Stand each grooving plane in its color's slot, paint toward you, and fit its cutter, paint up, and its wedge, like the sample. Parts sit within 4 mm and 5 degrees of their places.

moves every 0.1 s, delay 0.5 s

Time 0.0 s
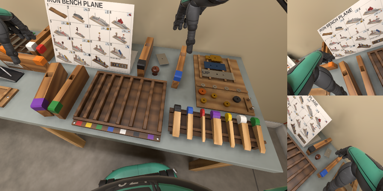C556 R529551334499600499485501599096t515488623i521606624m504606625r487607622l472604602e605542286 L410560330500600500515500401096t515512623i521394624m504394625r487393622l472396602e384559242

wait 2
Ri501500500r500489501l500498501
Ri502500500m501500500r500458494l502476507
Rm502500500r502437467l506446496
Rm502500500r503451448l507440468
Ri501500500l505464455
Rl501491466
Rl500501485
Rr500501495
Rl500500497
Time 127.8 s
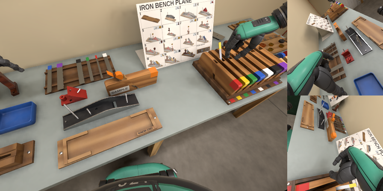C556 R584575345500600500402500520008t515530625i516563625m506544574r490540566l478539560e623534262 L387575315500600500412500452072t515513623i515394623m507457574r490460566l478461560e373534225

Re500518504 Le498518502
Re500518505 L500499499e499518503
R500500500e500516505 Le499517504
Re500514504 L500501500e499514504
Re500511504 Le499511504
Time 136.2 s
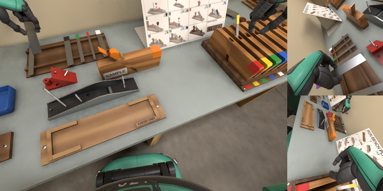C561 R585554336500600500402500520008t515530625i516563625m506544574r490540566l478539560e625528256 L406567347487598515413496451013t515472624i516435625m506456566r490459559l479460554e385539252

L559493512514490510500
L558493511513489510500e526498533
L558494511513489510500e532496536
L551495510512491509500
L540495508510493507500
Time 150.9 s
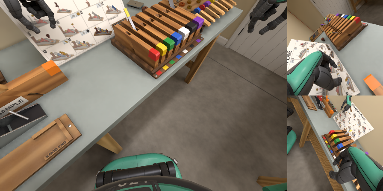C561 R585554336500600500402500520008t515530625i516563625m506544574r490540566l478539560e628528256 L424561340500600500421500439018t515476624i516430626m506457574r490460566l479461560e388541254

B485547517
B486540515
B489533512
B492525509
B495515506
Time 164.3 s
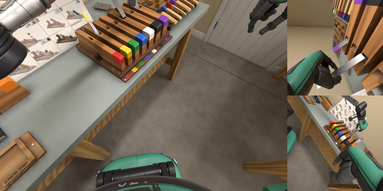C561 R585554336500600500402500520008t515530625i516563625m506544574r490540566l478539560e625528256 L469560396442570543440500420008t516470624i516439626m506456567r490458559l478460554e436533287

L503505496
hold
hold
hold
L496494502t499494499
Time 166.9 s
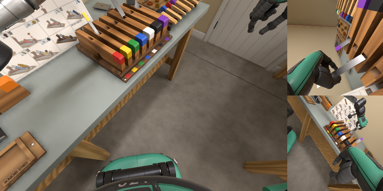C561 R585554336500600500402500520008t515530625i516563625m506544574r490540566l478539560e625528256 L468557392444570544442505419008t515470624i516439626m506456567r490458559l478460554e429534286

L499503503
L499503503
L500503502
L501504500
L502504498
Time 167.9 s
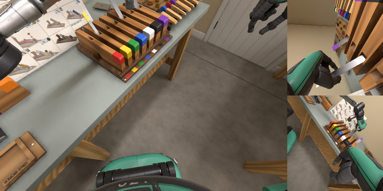C561 R585554336500600500402500520008t515530625i516563625m506544574r490540566l478539560e625528256 L467562396444570544442505419008t515470624i516439626m506456567r490458559l478460554e432535286

L504502498500501500500t502494499
L507506496500502501500
L510511494
L511514493500501501500
L513517491
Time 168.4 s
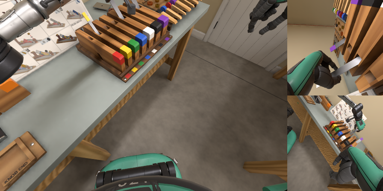C561 R585554336500600500402500520008t515530625i516563625m506544574r490540566l478539560e625528256 L468564394444570544442505419008t515470624i516439626m506456567r490458559l478460554e432537286

L513517491
L511516492
L508511494
L505506496
L502502498
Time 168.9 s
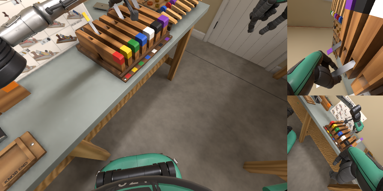C561 R585554336500600500402500520008t515530625i516563625m506544574r490540566l478539560e625528256 L472569392444570545440504420008t516471625i516439626m506456567r490458559l478460554e432539286

hold
hold
Lt500494498
R494501502500499500500 Lt500497499i500503499
R483502507500498500500 Lt501500500i500499500
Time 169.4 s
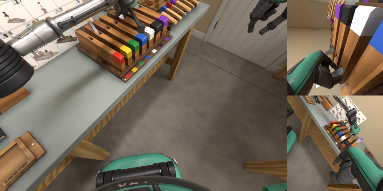C561 R585554336500600500402500520008t515530625i516563625m506544574r490540566l478539560e625528256 L477575389444569546440504420008t516471625i516439626m506456567r490458559l478460554e433543285

R469504513500496500500 L502495498t500501500e499494501
R457505519500494500500 L507487494499500499500t500501500i500498500
R449506522500493500500 L507475492496500496500t500502500i500498500
R446507523500493500500 L504464493492500490500t499505500i499492500m500500502r500500502l500500502
R445506523501493500500 L490462489490501488500t499503500i499494499m500501504r500502503l501502503
R445506522501493500500 L474472478490503489500t500501500r500502504l501502503
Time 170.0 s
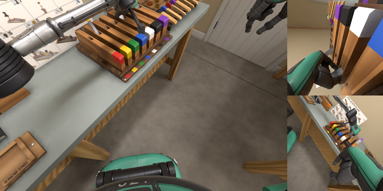C561 R583555337500600500402500519008t515530625i516563625m506544574r490540566l478539560e624529258 L477575389444569546440504420010t516472625i516439626m506456567r490458559l478460554e433543285

R445506522501493500500e466504536 L461485468491505491500t500499500m500501503r500502503l501501503
R445507522500493499500e463501534 L455493464491506493500i500501500m500500502r500500502
R446506523501493499500 L454496463492506494500i500501500m500500502r500500502
R446507523501493500500 L454498463492506495500m500499502l500500501e452503471
R447507523501494501500 L454497463492505495500r500499502e456500468
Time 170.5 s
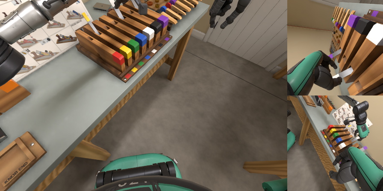C561 R558558348500600500400500508008t515530625i516563625m506544574r490540566l478539560e612536276 L478563385452579540440504420017t515476625i515432626m506457569r490459561l478460555e430537286

R447506523501494500500 L454497463492505495500l500499501
R453505520501494500500 L454498463492506495500
R463505515501495500500 L453499463492506495500
R477503510501497500500 L454498463492506495500
R490501505 L455497463492506494500
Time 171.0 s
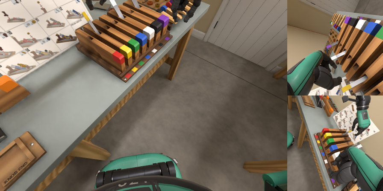C561 R530562359500600499400500495008t515530625i516563625m506544574r490540566l478539560e592537294 L458558367466588533432501426016t515475625i515432625m507457573r490460565l479461558e405539274

L455497463492506494500
L454498463492506495500
L453499463491506495500
L453499464491505495500
L453498464492505495500
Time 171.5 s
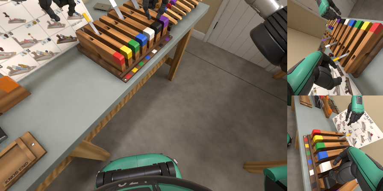C561 R509565367500600499401500486008t515530625i516563625m506544574r490540566l478539560e570534302 L436557348477594525425499434016t515475625i515432625m507457574r490459566l479461560e387540256

L454498463492506495500
L454498463492506494500
L455498464492506495500
L460499468493505496500
L469499475495504496500
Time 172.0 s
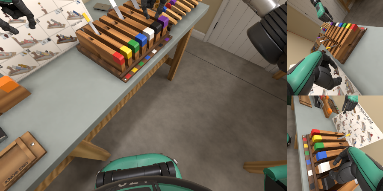C561 R509565368500600500401500486008t515530625i516563625m506544574r490540566l478539560e569533303 L414556330488598514419499442016t515475625i515432625m507457574r490459566l479461560e377537236

L480500483496502497500
L490500492
hold
hold
hold
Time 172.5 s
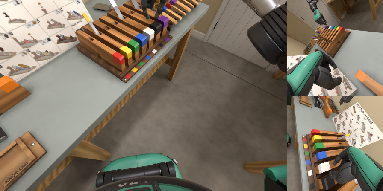C561 R509565368500600500401500486008t515530625i516563625m506544574r490540566l478539560e569533303 L392554312498600504413500450016t515475625i515432625m507457574r490459566l479461560e374531222

hold
hold
hold
R501499500
hold
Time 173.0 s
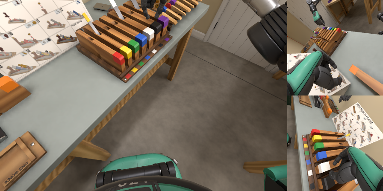C561 R509565368500600500401500486008t515530625i516563625m506544574r490540566l478539560e569533303 L387554307501600500412501452016t515475625i515432625m507457574r490459566l479461560e373530220

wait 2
B500500502
B500501510
B499502522
B499503535
B498504546
B498505556
B497506565
B497507572
B496508578
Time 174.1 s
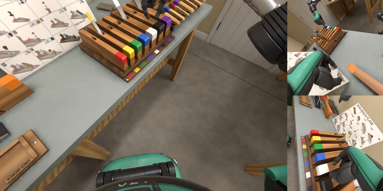C561 R509565368500600500401500486008t515530625i516563625m506544574r490540566l478539560e568533302 L387554307500600500412500452016t515475625i515432625m507457574r490459566l479461560e373530220

B496508582
B496508585
B497507584
B497507582
B497507578
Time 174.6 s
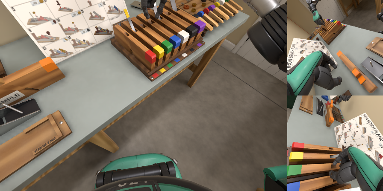C561 R509565368500600500401500486008t515530625i516563625m506544574r490540566l478539560e569533303 L387554307500600500412500452016t515475625i515432625m507457574r490459566l479461560e373530220

B497507573
B497506566
B497506557
B498505547
B499503535
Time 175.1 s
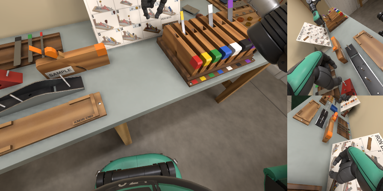C561 R509565368500600500401500486008t515530625i516563625m506544574r490540566l478539560e569533303 L387554307501600500412501452016t515475625i515432625m507457574r490459566l479461560e374530220

B499502523
B500502511
B503505503
B507514500
B513525499
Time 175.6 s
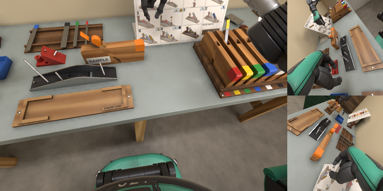C561 R509565368500600500401500486008t515530625i516563625m506544574r490540566l478539560e569533303 L387554307501600500412501452016t515475625i515432625m507457574r490459566l479461560e374530220

B519536499
B524546500
B527554500
B530558500
B531560500
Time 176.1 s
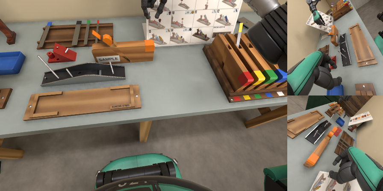C561 R509565368500600500401500486008t515530625i516563625m506544574r490540566l478539560e568533303 L387554307500600500412500452016t515475625i515432625m507457574r490459566l479461560e372530220

B532561501
B531560501
B529556501
B525550500
B521541500
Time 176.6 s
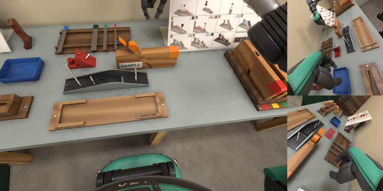C561 R509565368500600500401500486008t515530625i516563625m506544574r490540566l478539560e569533303 L387554307500600500412500452016t515475625i515432625m507457574r490459566l479461560e373530220

B516531500
B510519500
hold
hold
hold
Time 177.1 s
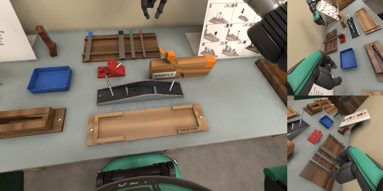C561 R509565368501600500401501486008t515530625i516563625m506544574r490540566l478539560e570533302 L387555307501600500412501452016t515475625i515432625m507457574r490459566l479461560e374530220

hold
hold
hold
hold
hold
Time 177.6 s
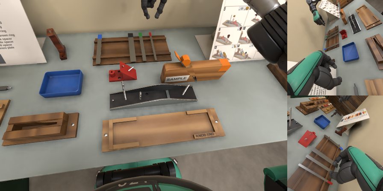C561 R509565368500600500401500486008t515530625i516563625m506544574r490540566l478539560e569533303 L387555307501600500412501452016t515475625i515432625m507457574r490459566l479461560e374530220

R501507500
R502517500
R503528500
R504533501
R505536500
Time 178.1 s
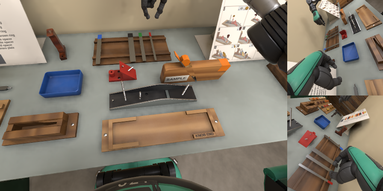C561 R509565368500600500401500486008t515530625i516563625m506544574r490540566l478539560e569533303 L387555307501600500412501452016t515475625i515432625m507457574r490459566l479461560e374530220

R505535500500501500500
R504529500
R503521501
R501511500
hold
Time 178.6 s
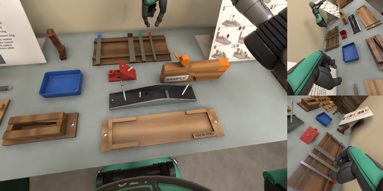C561 R510575368500600500401500486008t515530625i516563625m506544574r490540566l478539560e570538302 L387554307500600500412501452016t515475625i515432625m507457574r490459566l479461560e373530220

R500500500
hold
hold
R500509500
R500518499
